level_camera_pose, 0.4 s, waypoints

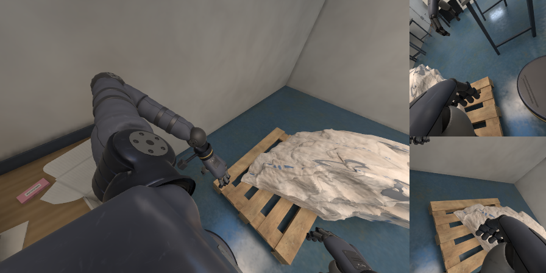R 335 543 2, -1 100 -6, 16 6 99, 71, tips 15 4 125, 21 90 125, 4 90 125, -13 90 121, -27 92 108. L 32 567 252, -8 100 4, -82 -9 56, 73, tips 15 -3 125, 21 -90 125, 4 -91 125, -13 -91 122, -27 -93 108. Base. Head 54 49. Camera 1473, 0 75 66, 100 0 0
R584636251499600494516506599071t500500500i500500500m500500500r500500500l500500500 L508642313492600504418491556073t500500500i500500500m500500500r500500500l500500500 B500500500 E500500

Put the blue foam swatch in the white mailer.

R583636250499600494516506599071m500501500 L508641313493600505418491556073m501500500 B459500500 E499500
